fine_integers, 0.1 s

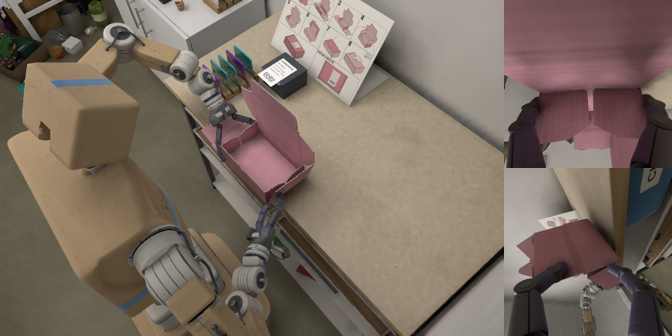R 345 -162 916, 78 60 -13, -41 34 -85, 62, tips 0 -40 146, 0 38 147. L 417 89 868, 1 -75 -67, 100 0 2, 126, tips 0 85 139, 0 -77 144. Base. Camera 60 -624 1968, 25 48 -84, 79 -60 -11
34539,-16200,91600,-12789,11404,-2771,6203,0,-4037,14642,0,3825,14682,41731,8923,86824,17236,17128,-7527,12610,0,8493,13871,0,-7728,14397,0,0,0

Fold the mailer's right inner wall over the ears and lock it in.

34597,-16889,91442,-14777,10314,-3145,6421,0,-3907,14599,0,4126,14600,41753,8864,86667,17250,17170,-7565,12610,0,5952,14749,0,-3970,15227,5,-16,-3
